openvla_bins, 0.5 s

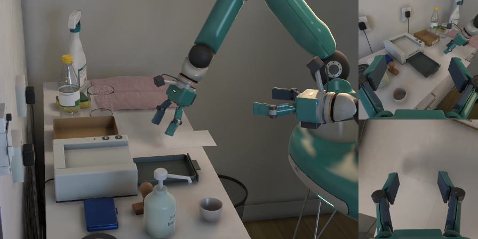R -47 19 1704, -47 87 17, -55 -44 72, 63. L 185 -42 1279, -85 -11 51, 51 -33 79, 96. Camera 804, 4 -90 -43

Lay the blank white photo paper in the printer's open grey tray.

153 118 136 133 55 122 150 128 128 128 128 128 128 255
